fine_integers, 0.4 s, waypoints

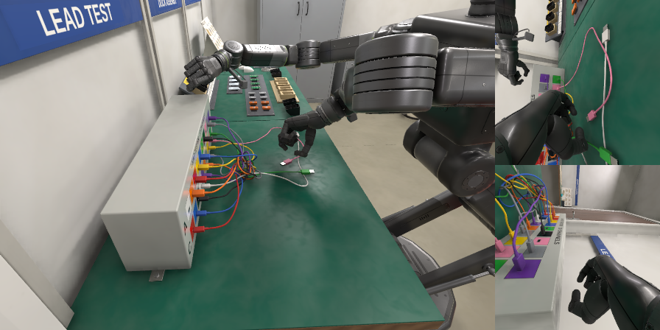R 731 -149 183, 83 31 -47, -13 92 37, 6, tips 17 32 106, 18 62 108, 6 43 74, -10 40 66, -21 39 59. L 435 0 38, 42 38 -82, -67 74 0, 14, tips 17 -27 106, 17 -67 107, 6 -43 74, -10 -40 66, -21 -39 60. Base. Camera 572 622 431, -2 -83 -56, -100 4 -2
73073,-14929,18347,871,20931,4863,630,1724,3152,10643,1781,6232,10780,603,4332,7394,-960,4025,6618,-2140,3871,5927,43536,-38,3840,-9186,23881,2876,1353,1700,-2664,10611,1729,-6704,10723,634,-4330,7427,-985,-4029,6595,-2120,-3886,5958,0,0,0

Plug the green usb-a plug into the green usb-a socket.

73033,-14966,18386,840,20902,4900,609,1738,3093,10651,1794,6249,10751,572,4330,7350,-962,4028,6631,-2091,3881,5889,43084,989,5523,-12729,22435,4076,1393,1692,-2670,10622,1715,-6713,10726,652,-4356,7391,-996,-4041,6590,-2099,-3904,5918,-3,3,0
